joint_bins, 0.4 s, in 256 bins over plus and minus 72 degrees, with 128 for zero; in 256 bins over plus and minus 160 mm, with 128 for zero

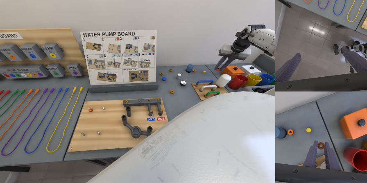R joints 95 91 -101 45 -90 70 15, 293 -843 98, 14 -24 -96, -87 -49 0, 21. L joints 151 85 -124 112 -74 113 -151, 330 430 270, 0 0 -100, 0 -100 0, 128. Torso joints 397. Base. Head -34 49. Camera 134 -44 513, 54 -37 -76, -56 -83 0

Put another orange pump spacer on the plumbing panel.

128 128 129 128 127 129 128 0 128 128 128 128 128 128 128 255 128 128 128 128 128 128
